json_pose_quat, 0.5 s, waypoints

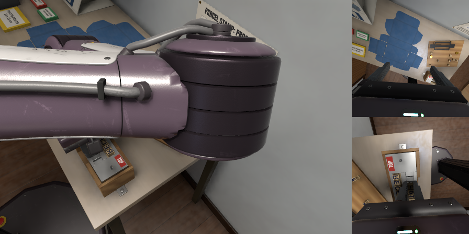R 269 -181 88, 0 0 -100, -98 21 0, 15. L 571 153 395, 0 0 -100, 9 -100 0, 110. Base. Camera 145 -501 635, 51 34 -79, 64 -76 8
{"right": {"position": [0.269, -0.181, 0.088], "rotation": [0.002, -0.629, 0.778, 0.001], "gripper": 0.015}, "left": {"position": [0.571, 0.153, 0.395], "rotation": [0.001, -0.999, -0.044, 0.002], "gripper": 0.110}, "base": [0.000, 0.000, 0.000]}

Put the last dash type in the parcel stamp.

{"right": {"position": [0.269, -0.182, 0.088], "gripper": 0.025}, "left": {"position": [0.571, 0.153, 0.396]}}
